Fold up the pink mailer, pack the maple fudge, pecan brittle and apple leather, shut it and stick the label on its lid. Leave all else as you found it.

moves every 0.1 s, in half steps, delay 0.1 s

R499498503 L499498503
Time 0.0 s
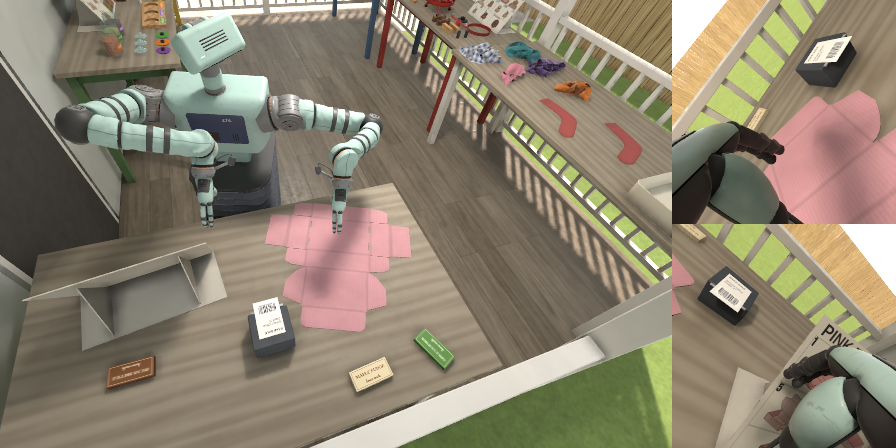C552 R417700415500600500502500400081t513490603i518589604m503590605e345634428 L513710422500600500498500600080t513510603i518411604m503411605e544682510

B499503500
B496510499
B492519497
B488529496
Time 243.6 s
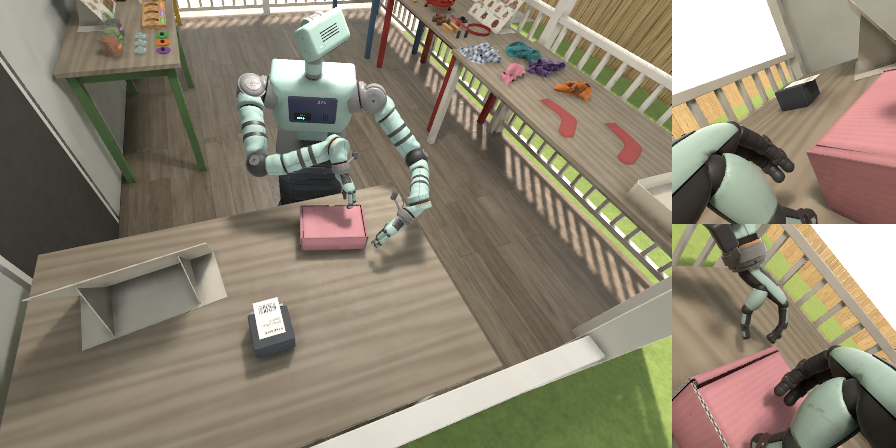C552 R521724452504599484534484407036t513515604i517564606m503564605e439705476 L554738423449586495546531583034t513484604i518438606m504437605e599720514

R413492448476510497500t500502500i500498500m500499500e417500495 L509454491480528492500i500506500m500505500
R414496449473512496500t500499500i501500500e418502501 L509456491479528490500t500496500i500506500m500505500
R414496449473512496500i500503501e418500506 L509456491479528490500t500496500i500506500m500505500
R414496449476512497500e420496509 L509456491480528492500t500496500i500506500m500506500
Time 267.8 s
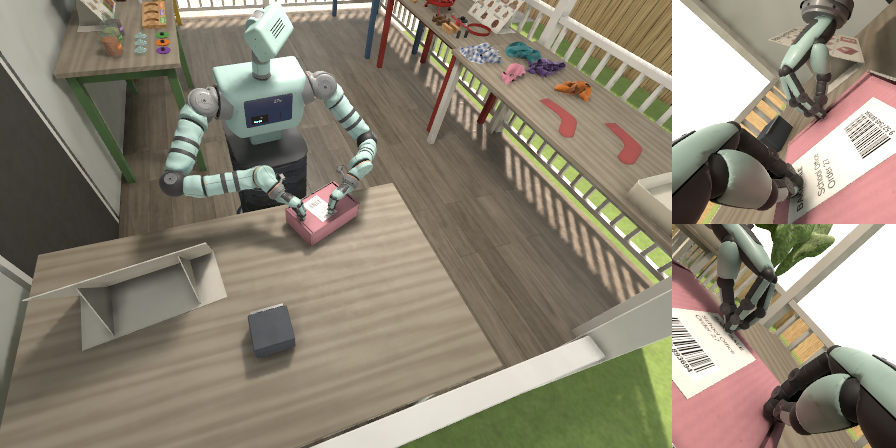C552 R483735441535590475574457449000t512544602i519541604m506545605e378704446 L512734452476591465551542575000t511458603i517456606m504456605e551728550

R501510502t503519489 L444486486t505478488i499519490e478510466
L426498477t505480490i499517492
R501510502t502513493i498492496m497492497 L445510485t505481490i499515493
Rt502504497i499498499m497495499 L479516499i499514493m501508495
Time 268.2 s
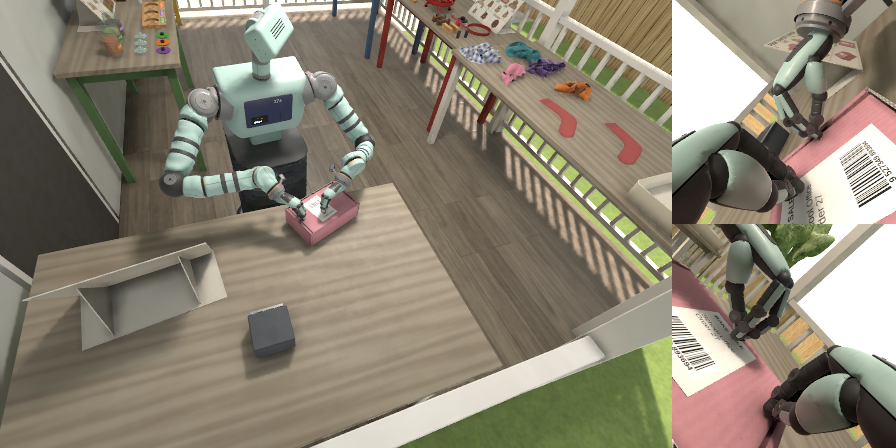C552 R483735440535590475574457449000t513544602i519541604m507544605e378704446 L501733449476591466551542575000t510458602i517460605m503456605e547730544

Rt501496501i500503502m497498501 L514512518t504488494i499510495m501506497
Rt501496500 L536504536t504489495i499509496m501505497
Rm499499501 L544504543t505484492i499513494m501508496
Rt501502499i499497499m500497500 L538502539t507479488i500516491m501511494
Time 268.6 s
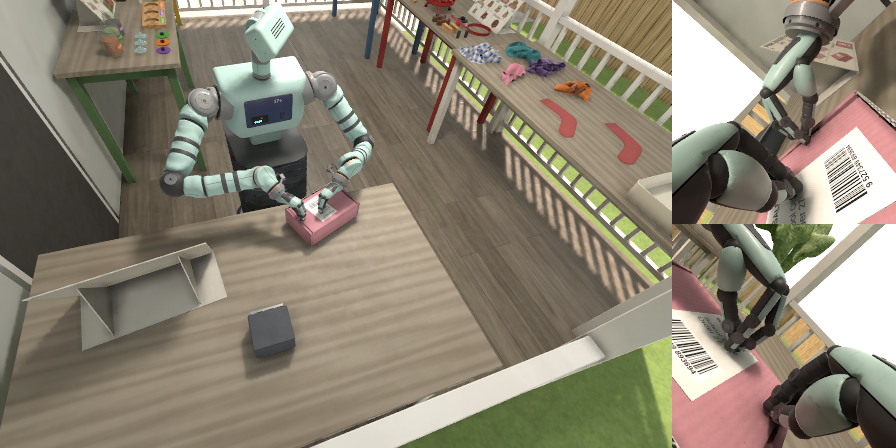C552 R483735441536590476574457449000t512541602i519544605m503544605e378704446 L502735452476591465551542575000t509458602i515459605m503455606e547731548

Rt503512495i499491496m500494498 L511490521
Rt504521489i498486492m501491496 L476480501t505480489i498514492
Rm501491496 L441486485i498513493e476514465
Rt504518490 L422500479e458524456
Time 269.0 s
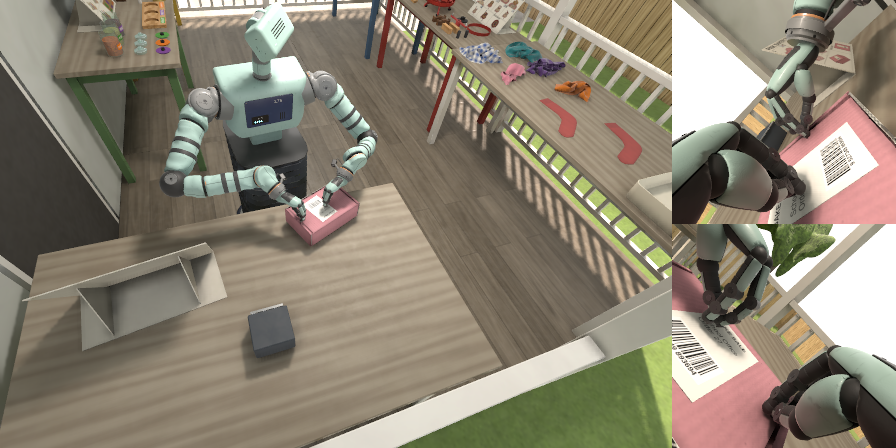C552 R484735441535590476574457449000t510544601i517540604m502543604e378704446 L503732457476591465551542575000t511457602i518462604m506454606e548731549

Rt506518491i501488494m502490496 L445512485
Ri502489494 L480518497
Rt506515492i502491496m503491497 L512512519
Rt504506496i502496499m502494499 L533502535t504487493i499509496m498508496
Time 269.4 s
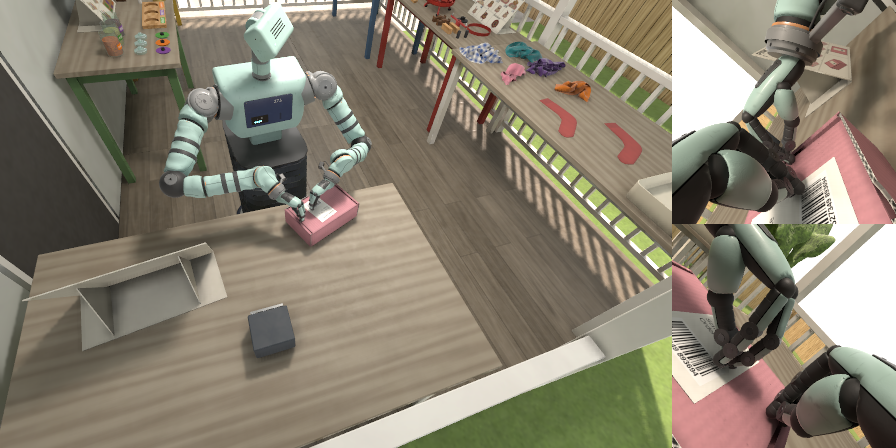C552 R483735441535590476574457449000t510545601i516540603m501544604e378704446 L493735455476591465551542575000t510457602i517462604m506454606e545733548

Rt502498500i502501501m502497500 L543502541t504496498i501504499m497506498
Rt500493502i500504503m501498501 L540500538t502503500i501499500m498503499
L511488521t502503500i501499500
Rt500495501i500502501 L478478500t502503500i500498500m500501499
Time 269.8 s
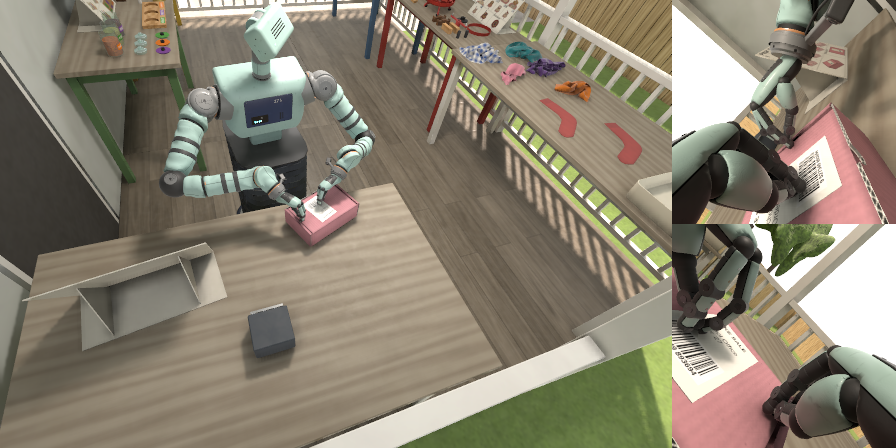C552 R483735441535590475574457449000t512544601i519542605m502543605e378703446 L501735463476591465551542575000t511459602i519461605m503455606e550731557

L444486486t502501500i501499501m500501500e473516460
Rt499496500 L424500478e454528454
Ri501502501 L444510483m500501500
L481518498t501500500
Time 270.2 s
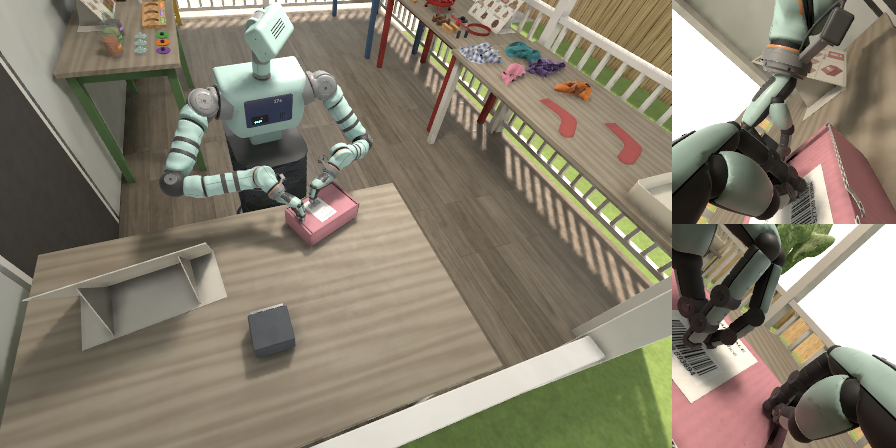C552 R483735441535590475574457449000t512543600i519542605m503543605e378703446 L490733460476591465551542575000t511460602i519460605m503455606e544734550

L514514520i500499500
Rt498496501 L533504535t501501500
L541502542m500503499
R500512500i501502500m501498500 L542502539
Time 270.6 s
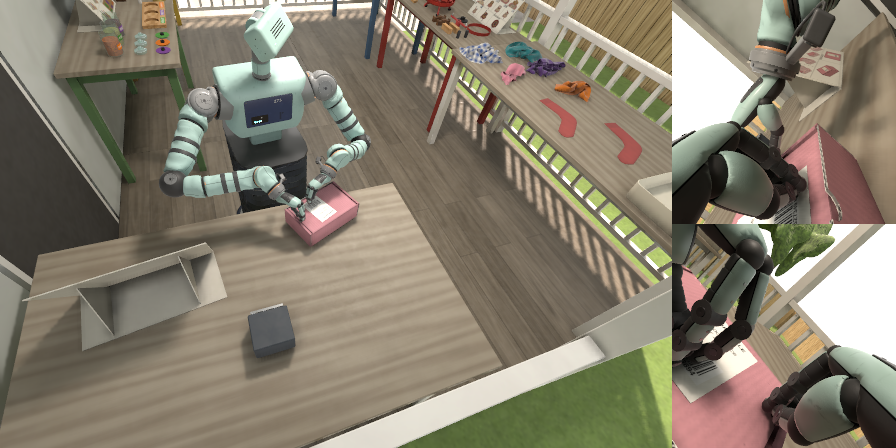C552 R483735441535590475574457449000t512542600i520543606m503543605e378703446 L491735463476591465551542575000t511460602i520460605m503454607e545735554

R501512493 L529502517m501503499
R504512485 L514504493
R508510476 L512504478i501499501e497502486
R510512466 L512504471m500502499
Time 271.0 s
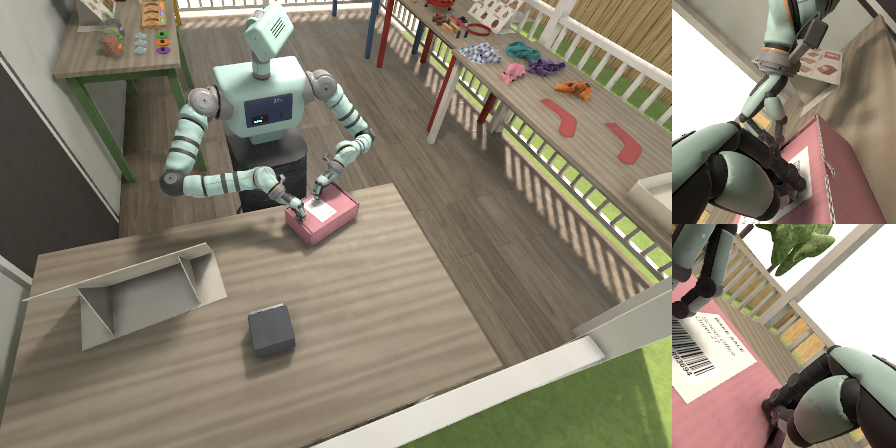C552 R484735439535590476574457449000t512540600i520542606m504540603e378703446 L498735467476591465551542575000t511460602i520460605m503456606e548733559

R509512464i501504501m500502502 L512504467
R508510467 L512504467
R507510470t497498500e506490495 L510504475
R507510474t497498500 L508504480
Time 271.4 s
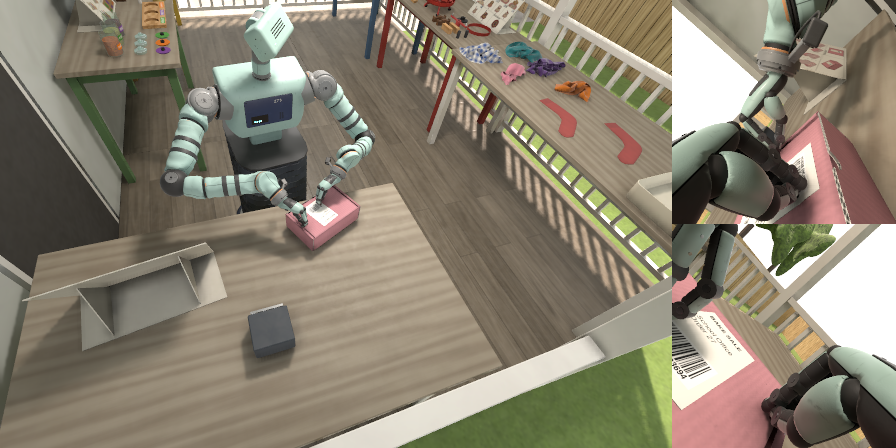C552 R486735433535590476575457449000t512540600i521543606m504539603e380700445 L500735460476591465552542575000t511461602i520459605m503456605e549732554

R503510483t497498500 L506504486
Rm499503503
hold
hold
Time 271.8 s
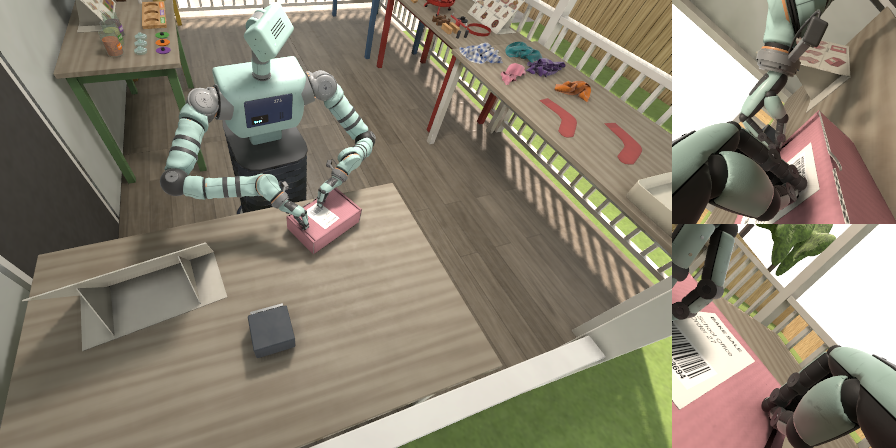C552 R487735431535590476575457449000t512539600i521543606m503539603e380700444 L501735458476591465552542575000t511461602i520459605m503456606e549731553

L493506504500496500500
Rt498498500 L484506508500492500500
L476506497i499500500
L469506480t501496499i499503499m501504499
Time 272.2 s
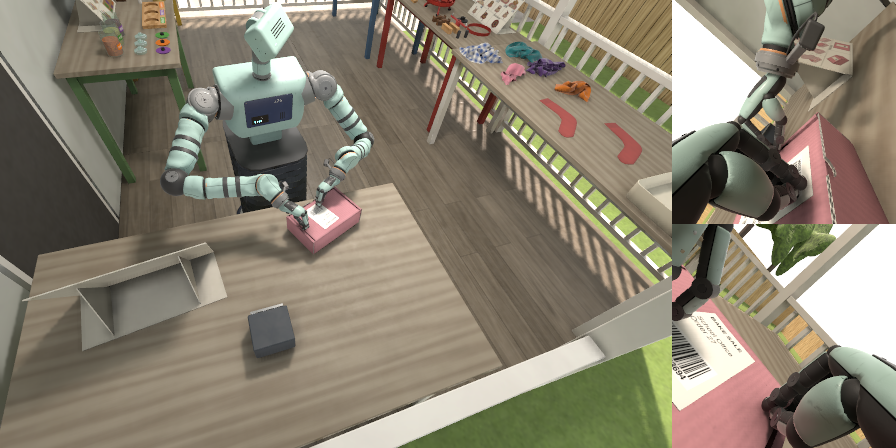C552 R487735431535590476575457449000t512539599i521543606m503539603e380700444 L498735459478590464549543576000t511461602i520459605m503457605e546733553

L467506470t503486494i498509496m501506497
L467506465t504478489i497515493m501508496
Rm499504503 L468506467i496512493
L472506472i497510495
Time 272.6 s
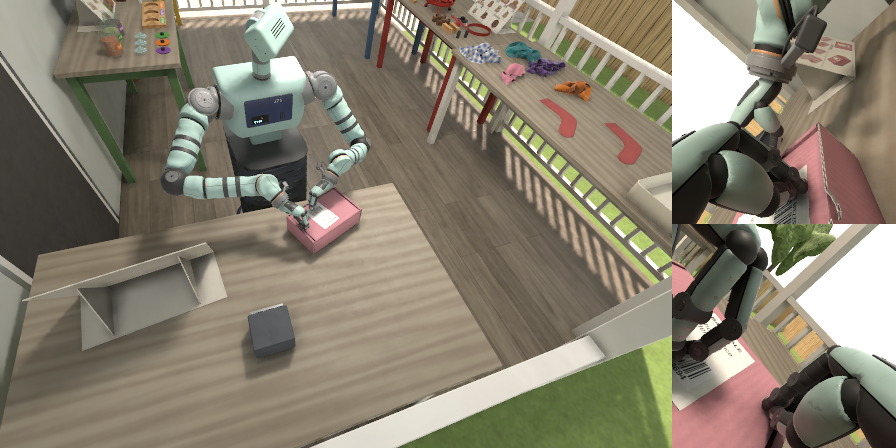C552 R487735431535590476575457449000t512539599i521544606m503539602e380700444 L491735452478591464549542576000t511457601i518463604m504458604e542734545

L485504483t504481490i499512493
Ri500501500 Lt505480490
R499510494 L498506496i500513493
hold
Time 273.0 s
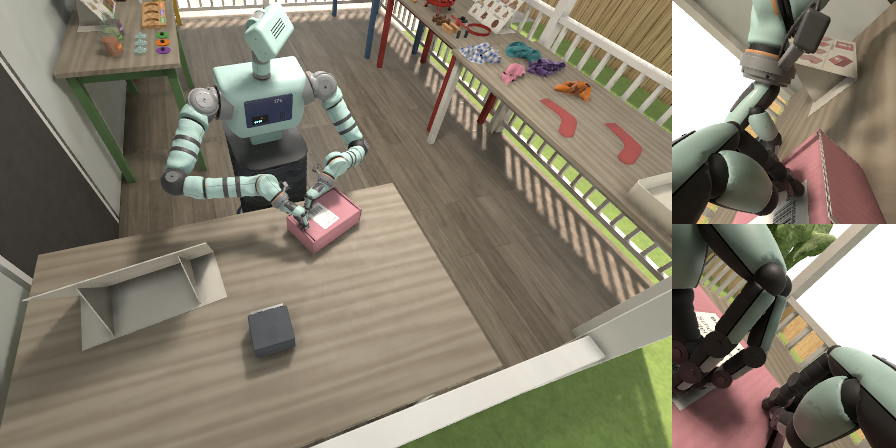C552 R487735431535590476575457449000t512539599i520543606m503539602e380700444 L489735450478591464549543576000t510457602i516463603m504456605e541735542

R497506495t498500499i501503500 L499500498t504484491i500510495m500507497
R497480495t498494501i501507502m499510504 L502472499t502495496i501501499m499500499
R491448496t498482502i502516503m498519504 L507442505t501516501i503485503m499488501e516480483
R467432501t498474502i501522502m499521502 L526440529t501527502i503477503m498478502
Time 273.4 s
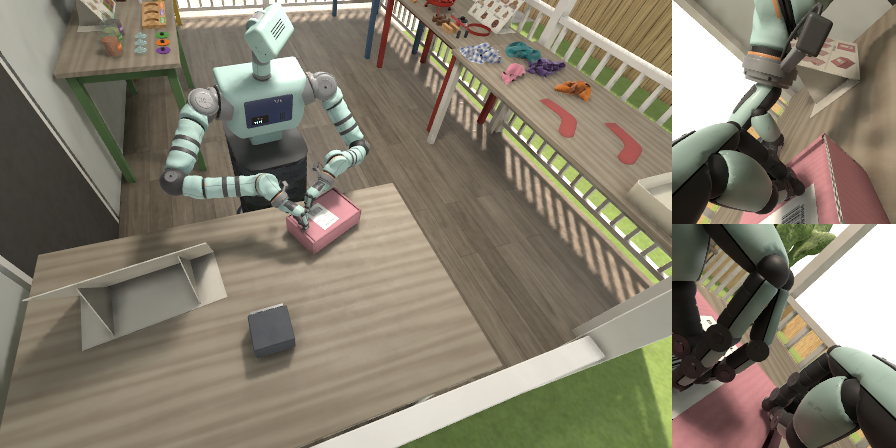C552 R487732430535591476574458448000t511536599i521545607m502544605e380699444 L489731450478591464549542576000t510457601i518462604m503455605e541734541

R443436507t500476502i500518501m500519500 L546452555t500527503i503473503m499482502
R428446507t500485501i499508498m501512499 L557464568t500523501i501484501m500487500
R422454506t501494501i499507498e422446515 L561474568t500511500i499491499m501495499
R427460506t501499501i498504498e427446519 L563478567e542474578
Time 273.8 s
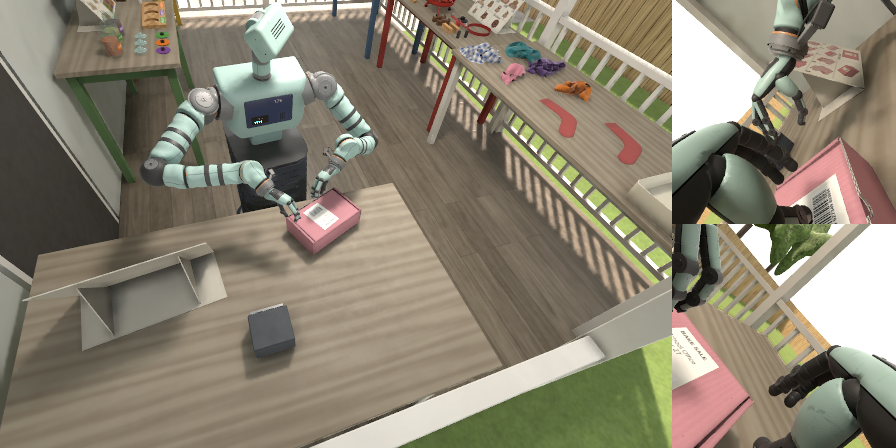C552 R474719431535590476574457448040t511511602i521562608m502565606e369688444 L500721462478590464549543576035t511484603i521437607m502436606e551728548

R437466505i498504498m501500500e439454522 L564478569t501502501m501499500e535472583
R463480503t501501501 L562478569i499499500e532466585
Ri499500499 L561478568e525464586
Rt501501501 L558480562i499500500e516468580
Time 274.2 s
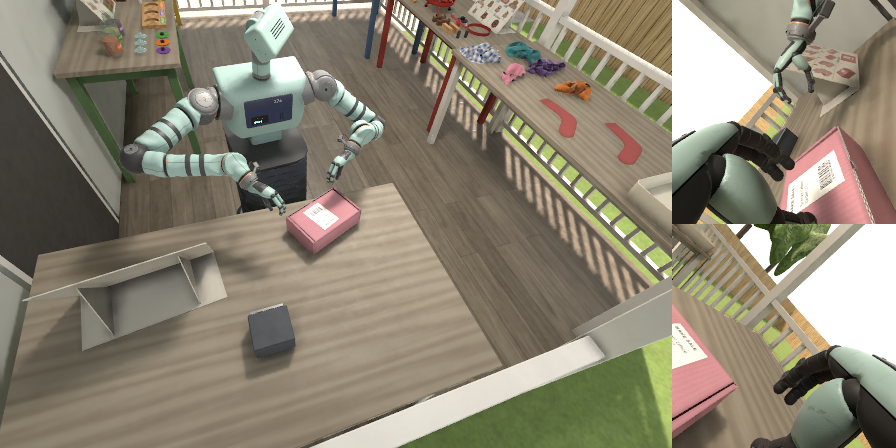C552 R463713431535590476574457449042t512511603i519566606m503566605e356679448 L514716477478590464549543576040t511487604i519434606m503434606e559721567

L549482553t501500500i499500499m500500499
Rt501501501i499500500 L527490531
hold
L501500502
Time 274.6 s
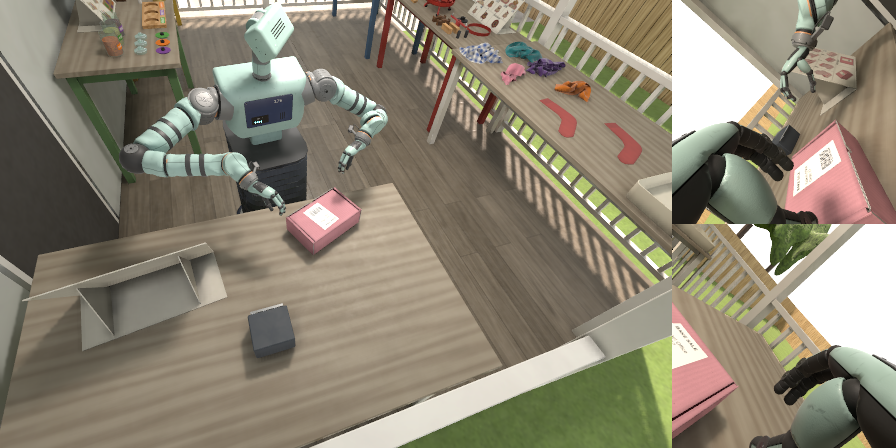C552 R463713431535591476575458448041t512512604i518566606m503566605e356679448 L522713486477591464549543576040t512487604i518434605m503434605e561716581

hold
hold
hold
hold
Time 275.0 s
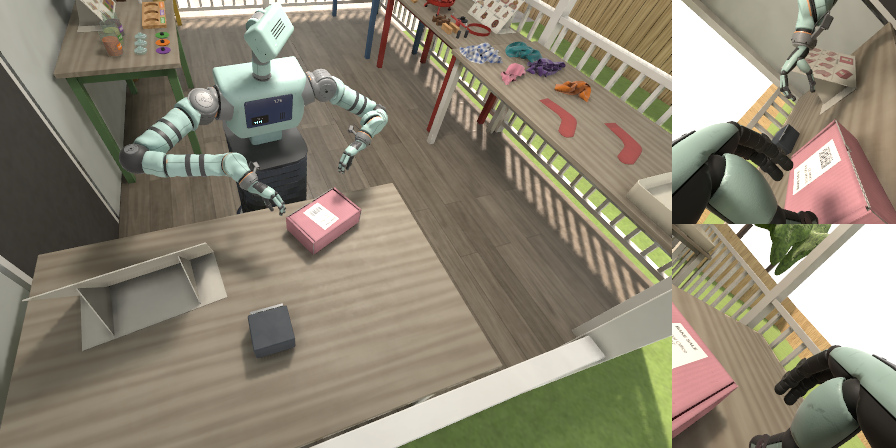C552 R463713431535591476575458448041t513513604i518566606m503566605e356679448 L522713486477591464549542576040t512487604i518434605m503434605e561716581

R499498503
hold
hold
hold
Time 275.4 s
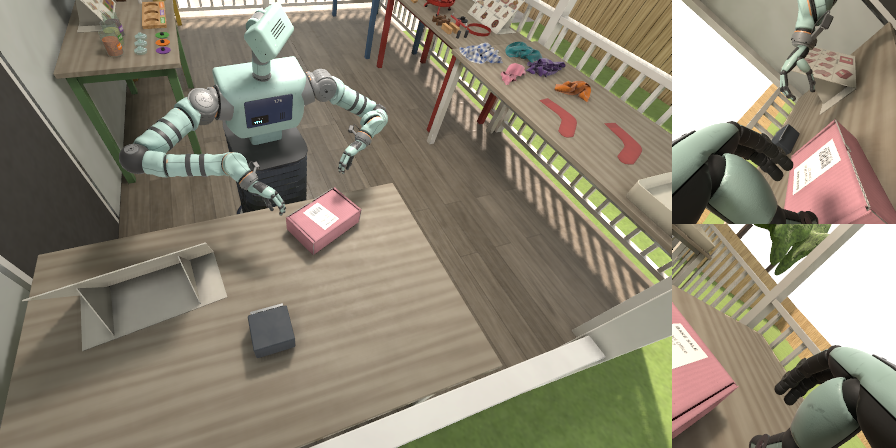C552 R463713431535591476575458448041t513513604i518566606m503566605e356679448 L522713486477591464549542576040t512487604i518434605m503434605e561716581

done
